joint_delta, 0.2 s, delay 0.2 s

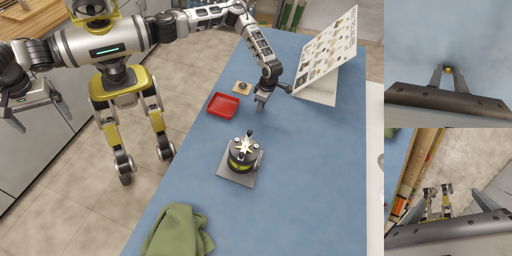R joints 137 53 -108 115 -56 98 -120, 344 -211 309, 0 0 -100, 0 -100 0, 110. L joints 92 96 -112 93 89 -70 32, 310 553 15, 0 0 -100, 57 -82 0, 27. Torso joints 375. Base. Camera 862 25 793, -57 21 -79, 36 93 -2

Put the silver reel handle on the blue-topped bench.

L507508516508498477498499 B500500500
